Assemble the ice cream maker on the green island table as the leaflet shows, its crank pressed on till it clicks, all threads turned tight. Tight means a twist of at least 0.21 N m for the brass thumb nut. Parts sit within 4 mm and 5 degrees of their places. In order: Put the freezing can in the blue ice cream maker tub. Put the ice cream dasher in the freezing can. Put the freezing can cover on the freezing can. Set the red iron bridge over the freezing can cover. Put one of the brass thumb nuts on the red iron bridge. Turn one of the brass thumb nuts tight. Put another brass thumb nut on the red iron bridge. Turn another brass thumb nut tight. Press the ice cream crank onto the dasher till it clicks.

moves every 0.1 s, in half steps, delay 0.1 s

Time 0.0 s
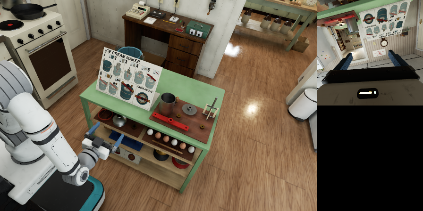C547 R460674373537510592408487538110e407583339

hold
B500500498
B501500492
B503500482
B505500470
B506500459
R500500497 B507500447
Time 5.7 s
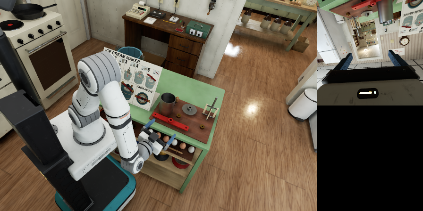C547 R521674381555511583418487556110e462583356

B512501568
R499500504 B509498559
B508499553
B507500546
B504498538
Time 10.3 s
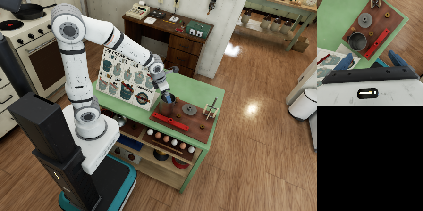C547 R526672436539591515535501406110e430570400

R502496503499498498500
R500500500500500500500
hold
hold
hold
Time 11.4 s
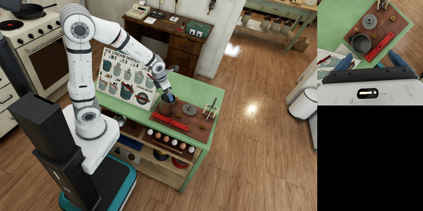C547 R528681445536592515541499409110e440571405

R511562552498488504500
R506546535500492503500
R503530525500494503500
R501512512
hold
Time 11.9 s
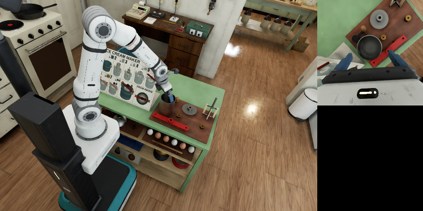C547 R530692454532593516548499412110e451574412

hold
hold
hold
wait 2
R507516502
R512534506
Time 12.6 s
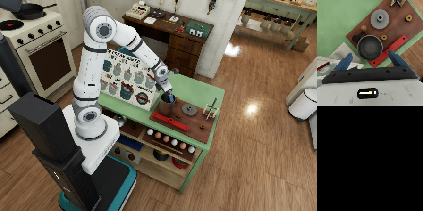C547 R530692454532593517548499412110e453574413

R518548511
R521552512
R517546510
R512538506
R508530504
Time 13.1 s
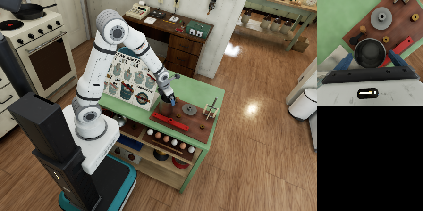C547 R534704457532593517548499412110e464579419

R508522504
R504512502
hold
R500500500
R500500500500500500460
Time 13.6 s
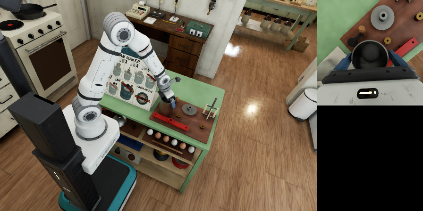C547 R535708457532593517548500412110e467580421

R500500500500500500460
R500500500500500500460
R500500500500500500460
R500500500500500500460
R500500500500500500490
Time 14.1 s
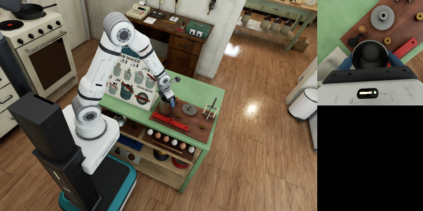C547 R536708458532593517548499412095e467580421

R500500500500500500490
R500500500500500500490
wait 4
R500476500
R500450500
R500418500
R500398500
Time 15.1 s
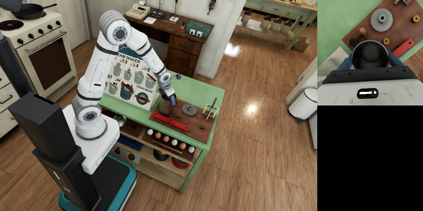C547 R536699457532593517548499412095e461577417

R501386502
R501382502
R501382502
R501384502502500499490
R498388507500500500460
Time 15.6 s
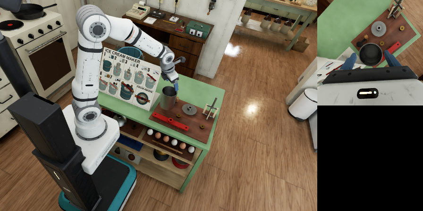C547 R536671458532593517548499412085e447573410

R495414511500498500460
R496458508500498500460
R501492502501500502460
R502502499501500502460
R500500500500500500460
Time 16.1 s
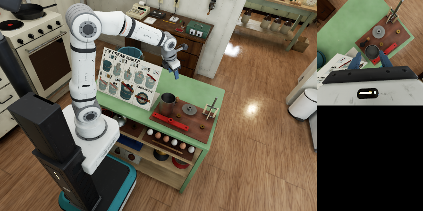C547 R535657459532593518548500412046e440571406

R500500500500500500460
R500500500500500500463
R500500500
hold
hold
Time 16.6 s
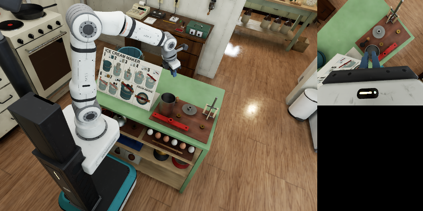C547 R535657459532593518548500412005e440571406

hold
R498518497500500500540
R494538492502500499540
R490562490500502497540
R489578488500502497540
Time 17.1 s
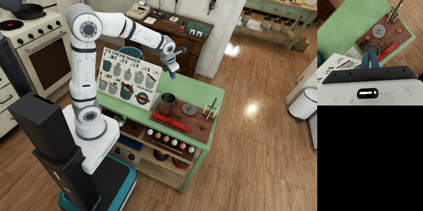C547 R534662458532593518548500412011e441571407

R486590488502500499540
R487592485500500500540
R487586485500502500540
R489574488500502500540
R491554492500500500540
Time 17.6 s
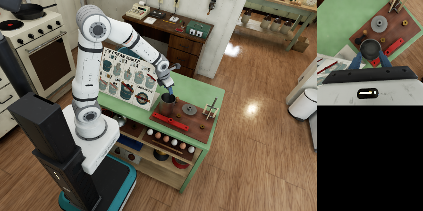C547 R531687455533593518547500412061e449573411

R495534494500500500540
R498514497500500500540
hold
hold
hold
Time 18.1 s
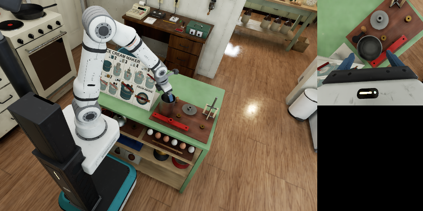C547 R530691454533593518547500412101e451574412

hold
hold
hold
R506516505
R512534509
R518548514
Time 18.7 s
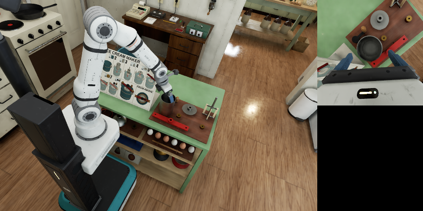C547 R531695455533593518547500412110e454575414

R519552513499502498500
R515548511
R513540508
R510528507
R508522504
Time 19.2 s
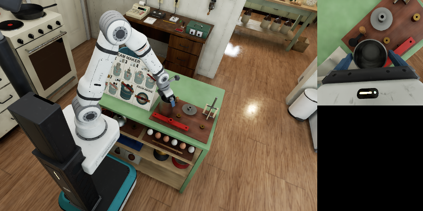C547 R535706457534593517547499412110e465580420

R504512502
hold
R500500500
R500500500500500500460
R500500500500500500460
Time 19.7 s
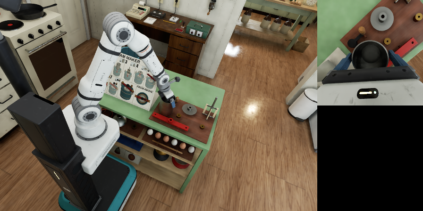C547 R536708458534593517547499412110e466580421

R500500500500500500460
hold
R500500500500500500460
R500500500500500500490
R500500500500500500490
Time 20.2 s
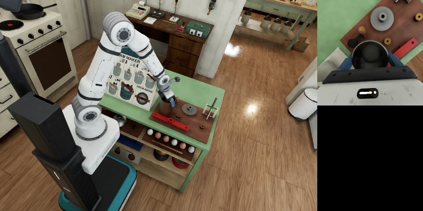C547 R536708458534593517547499412094e467580421

R500500500500500500490
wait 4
R500476500
R500450500
R500418500
R500398500
R501384502
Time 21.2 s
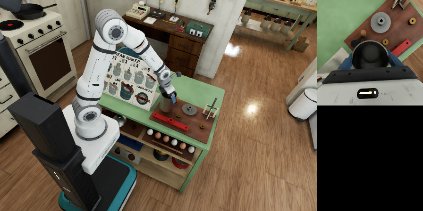C547 R536696458534593517547499412094e460577418

R501382502
R501382502
R500384503500498500500
R496384508
R492386516502496499500
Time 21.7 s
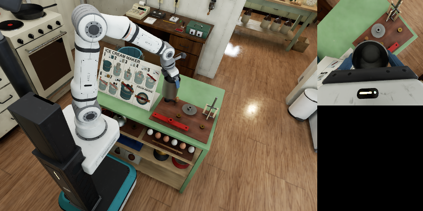C547 R535663458533593517547499412094e442571407

R482390530500492500500
R471398546500490500500
R460414564500486500500
R450432577501482502500
R441452588501478502500
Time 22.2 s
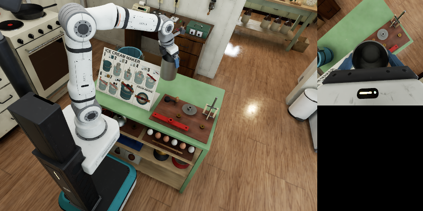C547 R528640469532593520555499416094e436571405

R435468594500478500500
R432482597500478500500
R433490598503476500500
R432500597503476500500
R432504597501478502500
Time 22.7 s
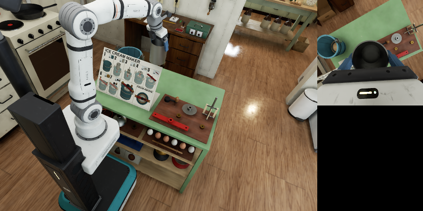C547 R510634496526593526572499430094e436571410

R431510598500478500500
R433514598500478500500
R432522597500478500500
R434526596501480502500
R434532596503480500500
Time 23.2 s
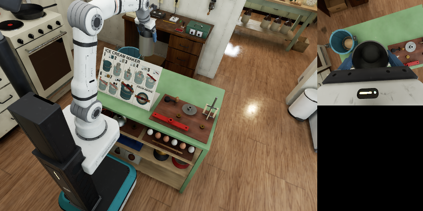C547 R493638522521593530584499445094e439573422

R434536593503480500500
R436540592500480500500
R437542591500482500500
R437546591500482500500
R436546589501482502500
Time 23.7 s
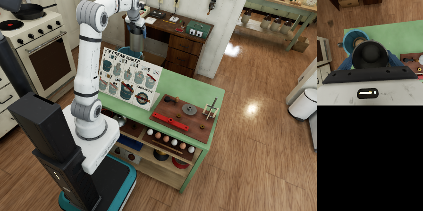C547 R478647543516593533591499458094e440578435

R438548588503480500500
R441554583503480500500
R454568563503482500500
R471576541502484499500
R487566519502488499500
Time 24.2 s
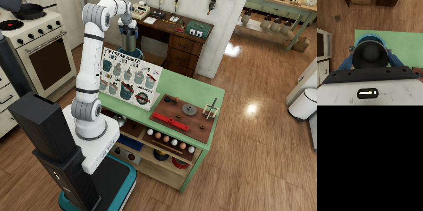C547 R464661564510593536597500474094e439586453

R496546505500492500500
R500522497
hold
hold
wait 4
R506516505
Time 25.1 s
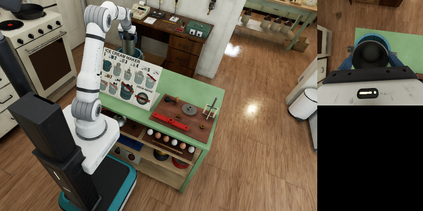C547 R463670565509593537598499479094e439589457

R511536512
R510558510
R505572504
R502584499
R500588497
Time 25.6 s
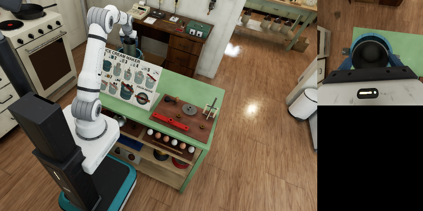C547 R465681567509593537598499479094e441593462

R500578497
R500560497
R500542497
R499530498
R499524498
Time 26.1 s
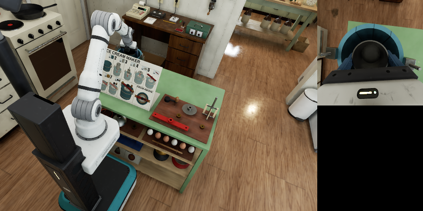C547 R465700567508593537598499479094e443599468

R499522498
R499520498
R499518498
R499512498
hold
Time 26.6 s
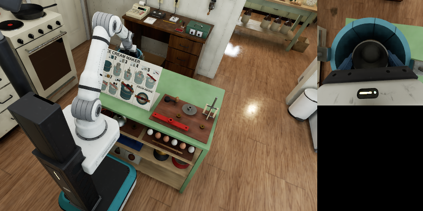C547 R465706567509592537598499479094e443601470

R502502499
hold
hold
R502504499500500500516
hold
hold
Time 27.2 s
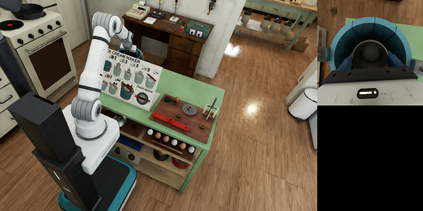C547 R465706567508592537598499479094e443601470

hold
hold
hold
hold
hold
R500478500
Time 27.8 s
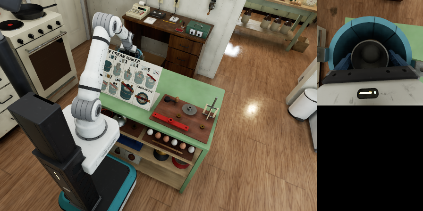C547 R465706567508593537598499479110e443601470

R500452500
R502422499
R505406494499500498495
R520400483499502498500
R538404470499504498487
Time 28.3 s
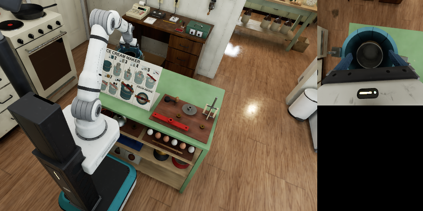C547 R467687565509593537598499479109e442594462

R557422453499508498500
R572442442498510497488
R580464434498510497500
R585476430499510496492
R586484427499510496500
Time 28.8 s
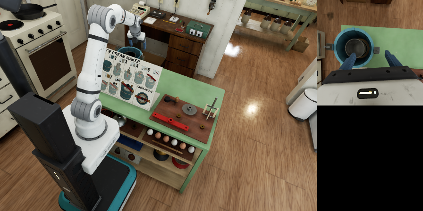C547 R483674552514593535596496472084e445587452

R586486427499510496493
R587490429499512496500
R588492428499512496494
R587494426500510497500
R587494426500510497494
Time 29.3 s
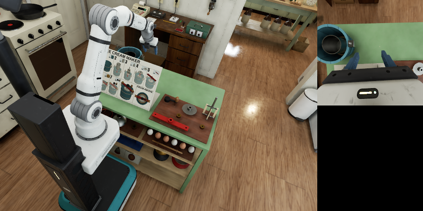C547 R508671531521592533592493462067e451581438

R587496426500510497500
R587498429500510497495
R586500427499512498500
R587500426500512497495
R587502426500510497500
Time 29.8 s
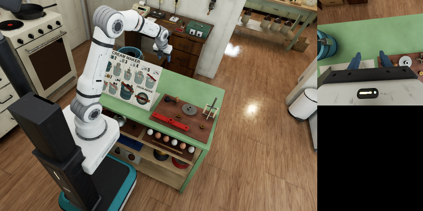C547 R530670511525591532588492453051e457580431

R587504426502510499497
R587506429502510499500
R587508429502510499497
R586510427502510499500
R586510427503510500500
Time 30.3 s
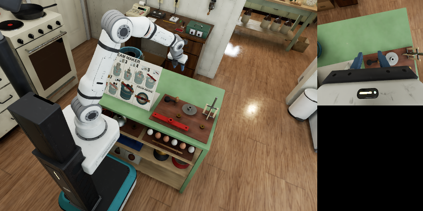C547 R553672492528591531584492446045e466582426

R586512427503510500500
R586514427503510500497
R584516429503510500500
R584516429503510500500
R584518429501510502500
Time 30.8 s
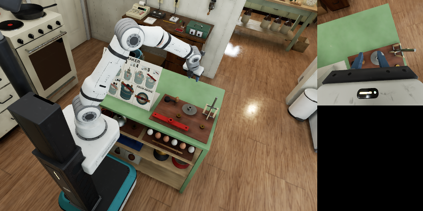C547 R575676473530590531579495439042e479587422

R584520429503508500500
R585522430504508502500
R584522429504510502500
R579520435501508502500
R567518443503508500500
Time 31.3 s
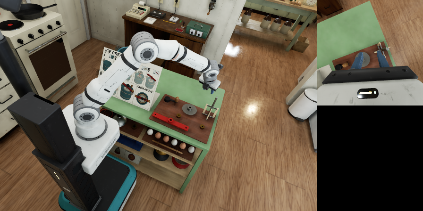C547 R594681456530590531574498433042e491595417

R549514459503506500500
R532510472
R515502487500502500500
hold
hold
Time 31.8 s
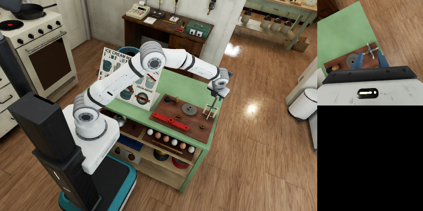C547 R604683448530590531572500430042e500602413

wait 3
R500500500
hold
hold
R506520508500502500500
R511540515500504500496
R516552518
